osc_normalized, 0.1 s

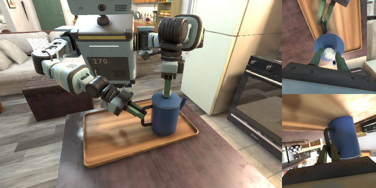R 599 226 998, 32 86 -41, -94 35 0, 13. L 568 318 1085, 1 0 -100, -98 19 -1, 44. Base. Camera 1040 225 1358, -85 -1 -52, -1 100 0

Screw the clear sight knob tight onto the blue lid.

[0.000, 0.000, 0.000, 0.000, 0.000, 0.000, 1.00, 0.001, 0.000, 0.000, 0.002, 0.012, 0.318, 0.21, 0.000, 0.000, 0.000]
